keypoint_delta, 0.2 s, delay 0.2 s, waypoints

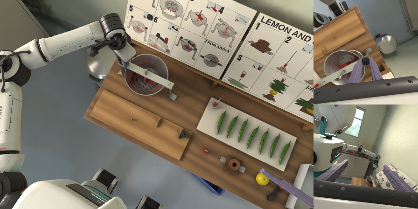R 204 650 -66, -81 7 59, 57 -16 81, 128. L -123 994 394, 0 100 0, -69 0 73, 25. Base. Camera 1915, 0 97 22, 100 0 0

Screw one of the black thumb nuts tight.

R500500499 L501498501488500502508500493 B500500500
